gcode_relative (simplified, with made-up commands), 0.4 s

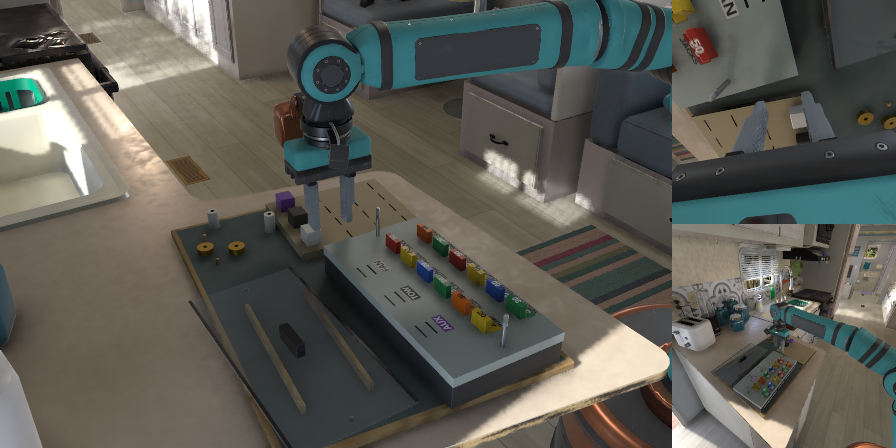R 711 -417 89, 0 1 -100, 93 -38 0, 39. Camera 1342 208 608, -61 -60 -51, -69 73 -3

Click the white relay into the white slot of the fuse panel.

G91 G1 X-4.4 Y-27.1 Z-16.6 A-0.3 B-0.2 C-0.6 S39.2
